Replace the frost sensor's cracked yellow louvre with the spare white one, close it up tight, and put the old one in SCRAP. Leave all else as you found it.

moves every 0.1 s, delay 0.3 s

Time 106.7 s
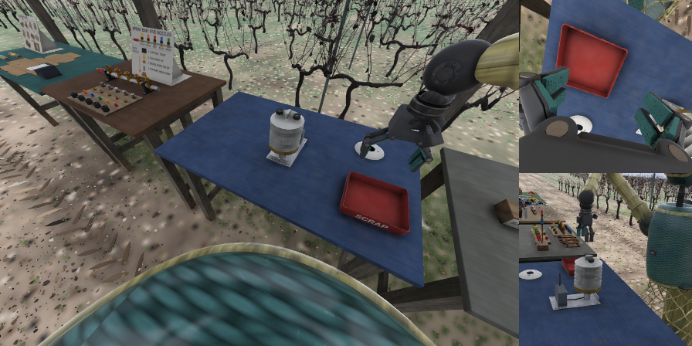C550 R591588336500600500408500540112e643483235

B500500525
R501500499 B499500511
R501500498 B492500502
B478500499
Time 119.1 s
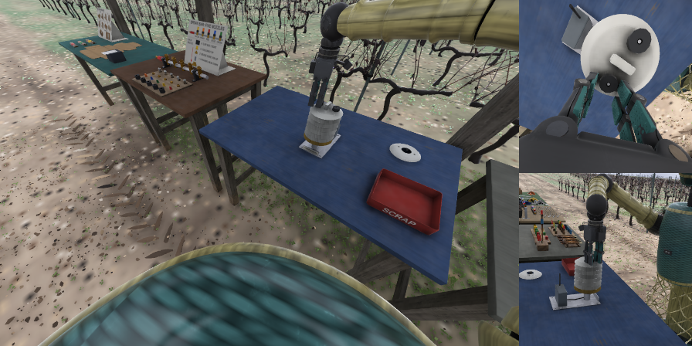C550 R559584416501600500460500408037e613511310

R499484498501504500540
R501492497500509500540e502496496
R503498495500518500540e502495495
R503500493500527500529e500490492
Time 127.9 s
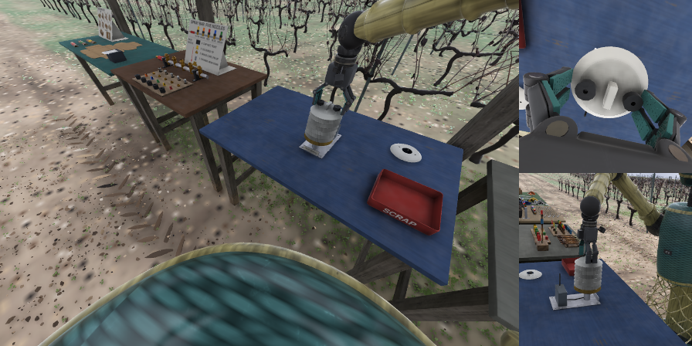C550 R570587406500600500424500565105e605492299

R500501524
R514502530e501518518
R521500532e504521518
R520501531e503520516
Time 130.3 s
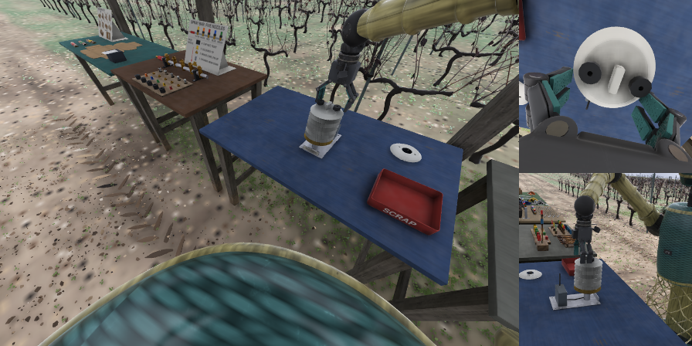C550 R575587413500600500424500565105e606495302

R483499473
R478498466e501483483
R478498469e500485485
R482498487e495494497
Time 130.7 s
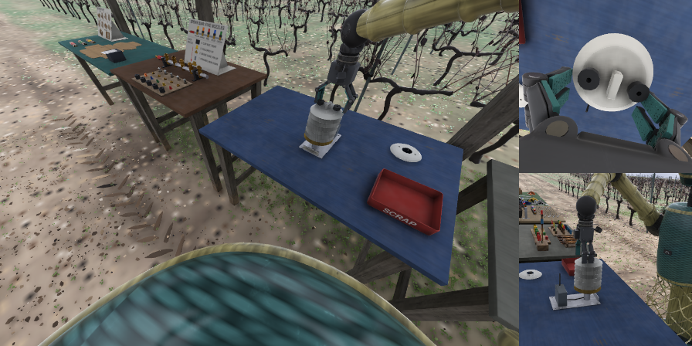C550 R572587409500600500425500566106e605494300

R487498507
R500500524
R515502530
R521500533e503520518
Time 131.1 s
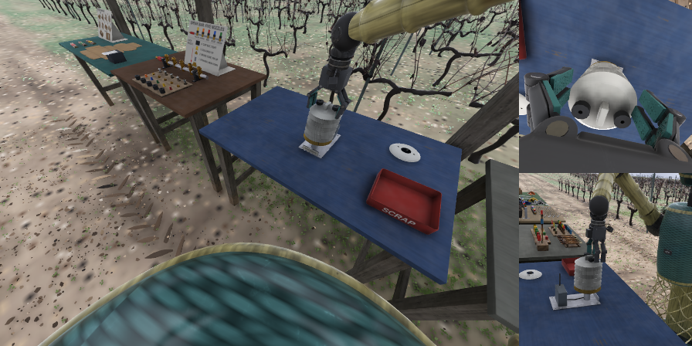C550 R564586403500600501424500565104e603488297

R520501530e504520516
R516500512e508508503
R510500491
R499498475
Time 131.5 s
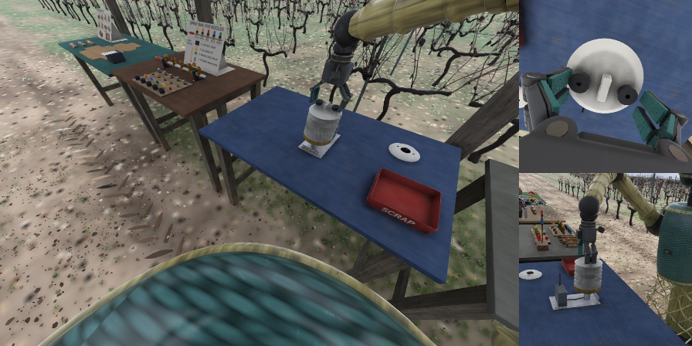C550 R570587414500600499424501565106e602494303

R486498470
R479500469e500483482
R479499472e499486485
R483499489
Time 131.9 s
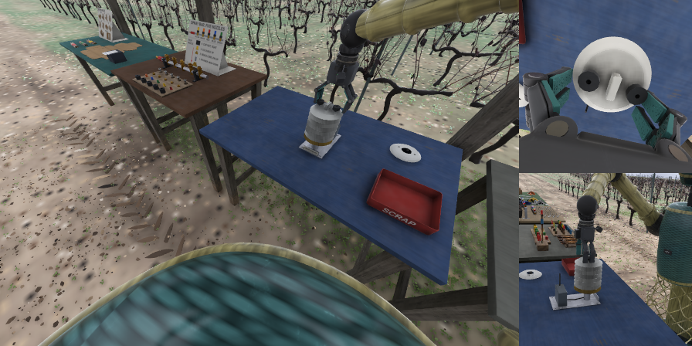C550 R572587409500600500424500565105e605494301

R488499510
R500501525
R514502530
R520500532e503520518
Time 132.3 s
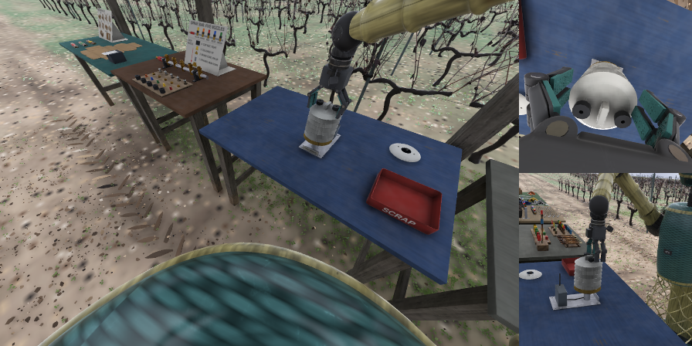C550 R564586403500600501424500565104e604488297

R519501530e505520516
R517500512
R511500492
R499499476
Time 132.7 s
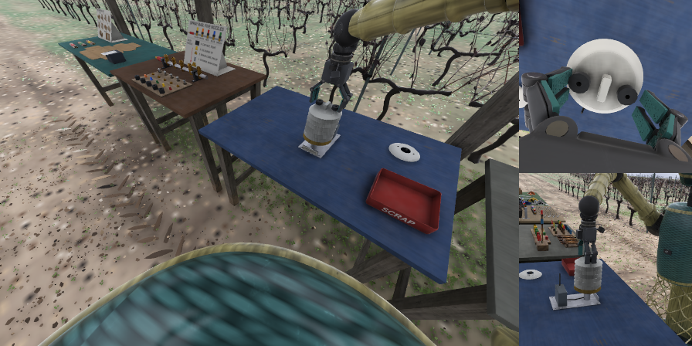C550 R570587414500600499424501565106e602494303

R486498470
R478500468e501482482
R480499470e501485484
R487499485
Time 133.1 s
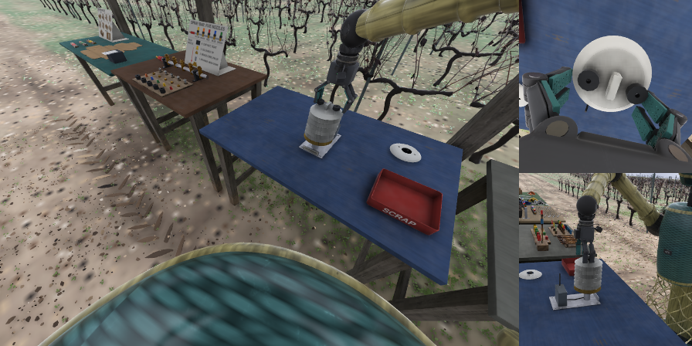C550 R572587410500600500424500565105e605494301

R493500500
R495500506
R496501504
hold
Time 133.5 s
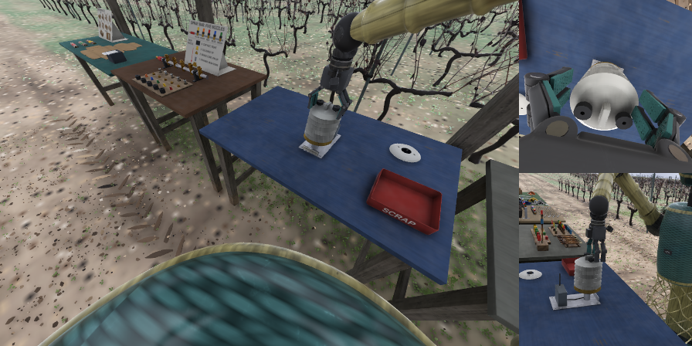C550 R565587401500600501424500565104e604488296

hold
R501490501
R501480501500499500460
R502478500500496500460
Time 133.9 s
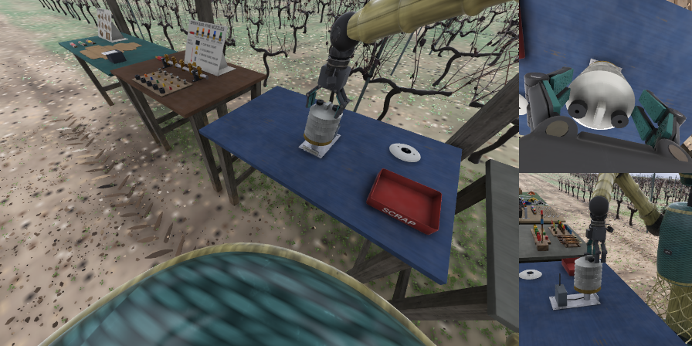C550 R564587402500600500424500565104e603488297

R503484500500492500460
R507490500500483500460e515506497
R510493498500474500480e521510497
R511494497500470500500e522511497
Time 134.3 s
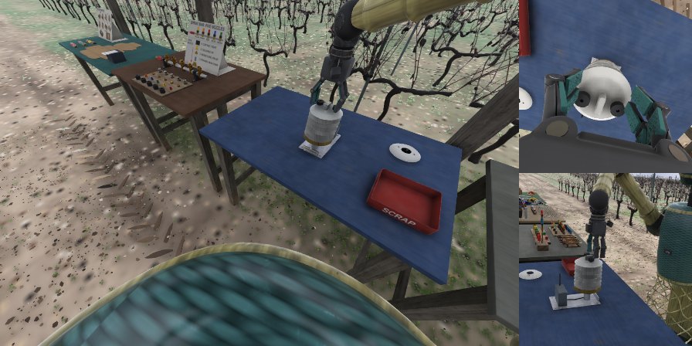C550 R564580403500600500421500561069e603487296

R511495496500469500500e521511497
R511497497500469500500e520511497
R513498497500469500500e520512497
R513500497500470500500e520513498
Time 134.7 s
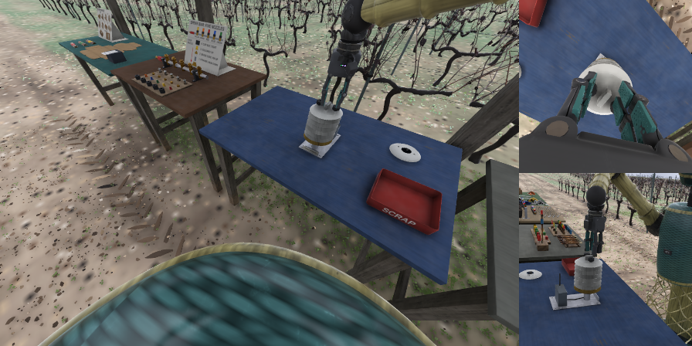C550 R568577402500600500404500528041e610490294

R511501497500471500500e518512498
R509503498500476500500e514511499
R507506498500482499500e511510500
R505511499500490499500e507508501
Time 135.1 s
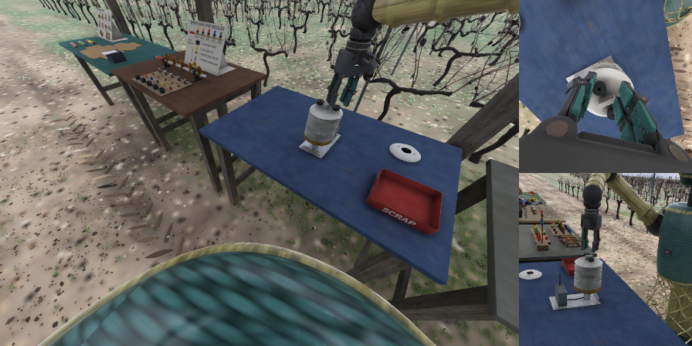C550 R574576400500600500402500482041e619495292

R502515499
R500514500
R499508500
R499503500
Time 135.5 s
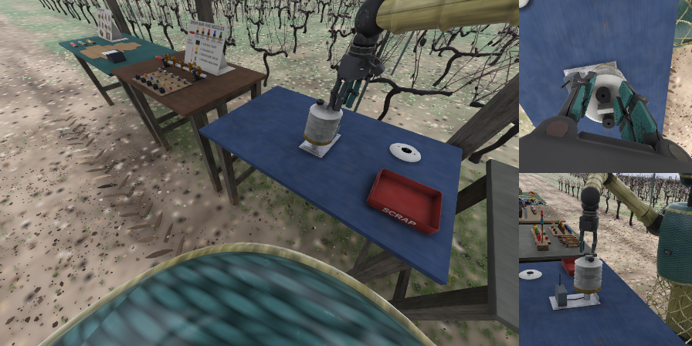C550 R577579400500600500408500460041e624499292

R499501499500500500478
hold
R500500500
hold
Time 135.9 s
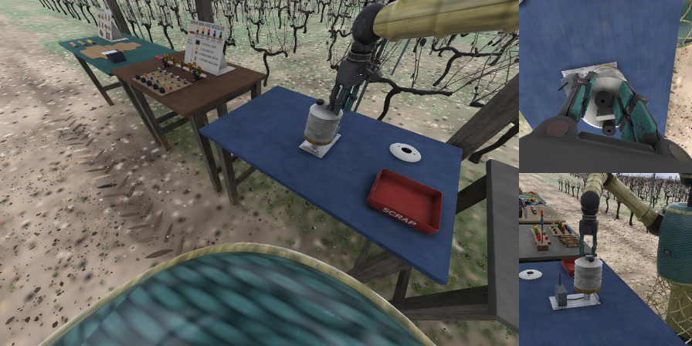C550 R577583400500600500408500461040e625500293

R500499500500498500500
R501499501500487500500
R502499502500474500500
R503499502500469500500e512514503
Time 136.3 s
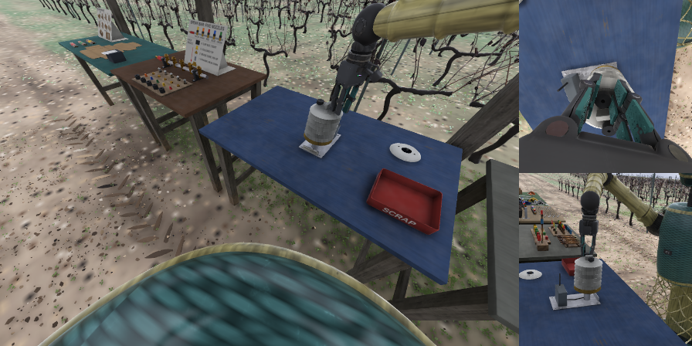C550 R577583400500600500408500460026e625500293

R502499502500470500500
R501498501500481500500
R500497501
hold
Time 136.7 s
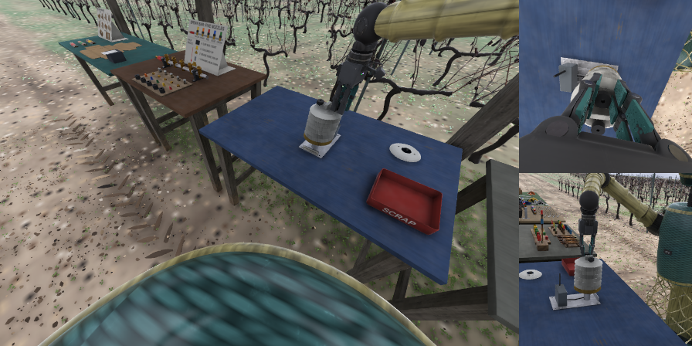C550 R578583400500600500428500430026e627504294

hold
hold
hold
hold
R500492500
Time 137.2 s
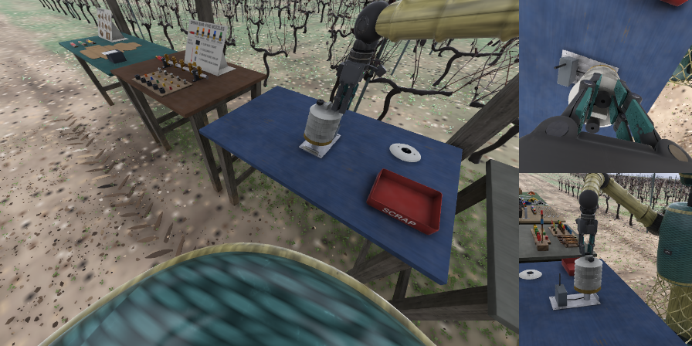C550 R578582401500600500437500423026e629505294

R502485500
R510487503
R521496507e506507500
R534506513e511514502
R542513516e512517503
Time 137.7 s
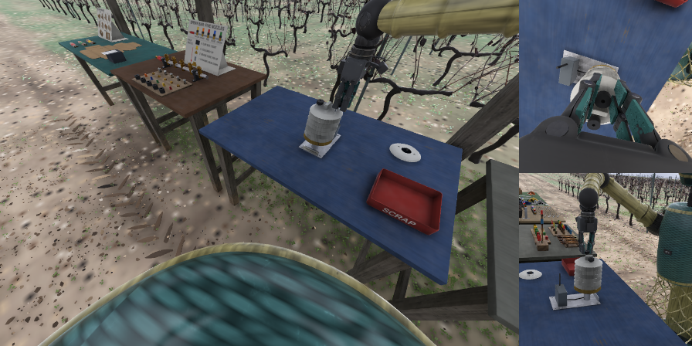C550 R579579401500600500437500423026e628504293

R543521515500500500500e512519504
R538529513e512521505
R531538511
R524544509
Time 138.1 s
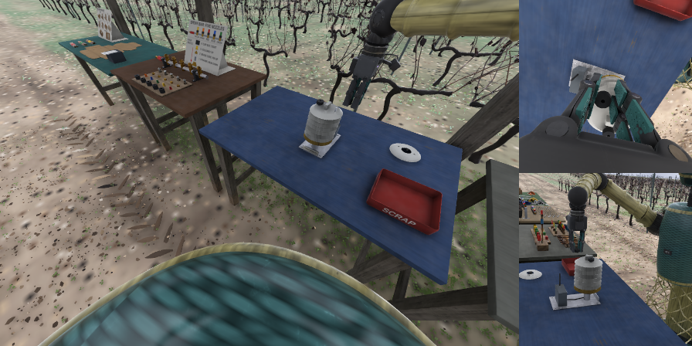C550 R592580406500600500437500423026e632509294

R518548507e508523507
R513549504e508524508
R511550503e507524508
R510550503e506524508
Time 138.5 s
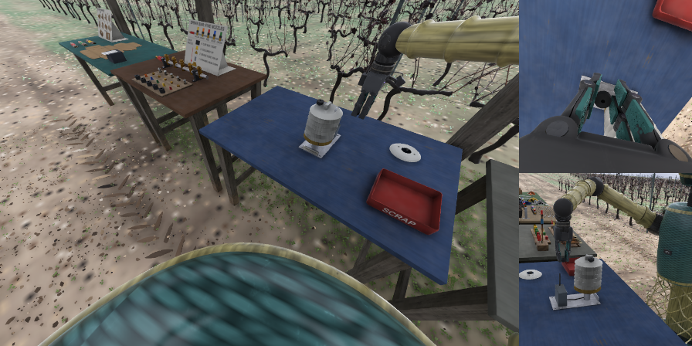C550 R606596410500600500437499423026e636518297

R508548503e505524508
R508544503e504523508
R505534502
R502523501
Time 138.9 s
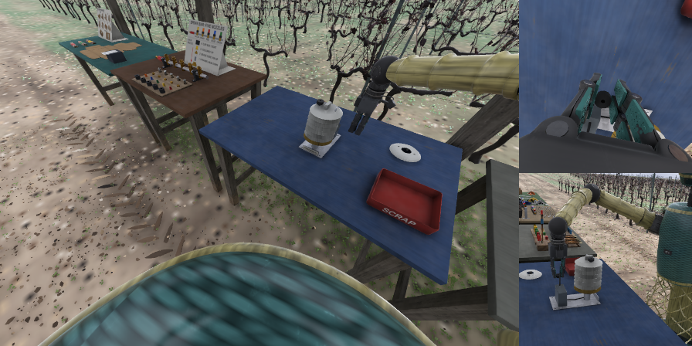C550 R611617412500600500437500423026e639529300

R500513500
R500507500
R500503500
hold
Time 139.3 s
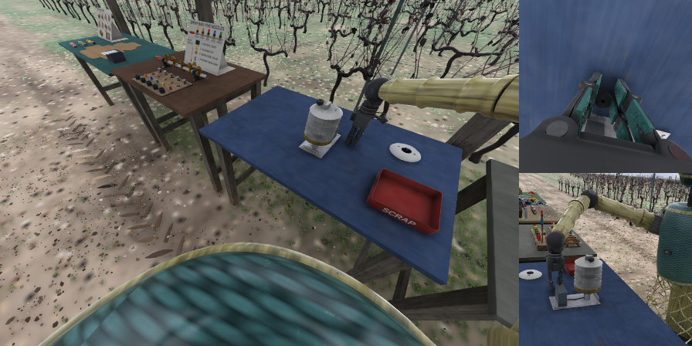C550 R613633413500600500437500423026e640536303

hold
hold
hold
R499499500500500500511
hold
